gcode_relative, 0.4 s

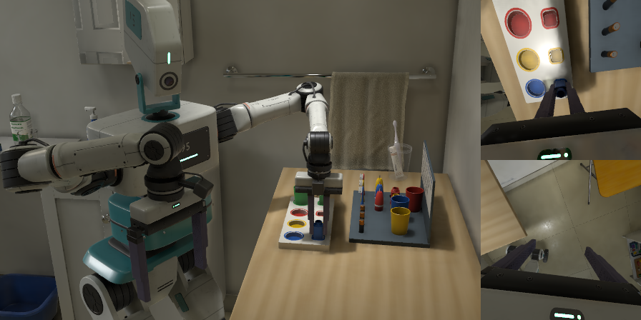R 497 -353 250, 0 0 -100, 0 -100 0, 128. L 377 288 48, 2 -3 -100, 86 51 0, 26. Base. Camera 1215 -937 816, -64 69 -35, 74 67 -4

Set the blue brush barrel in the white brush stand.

T2 G91 G1 X0.0 Y0.3 Z-0.4 A0.0 B0.0 C0.0 S38.0
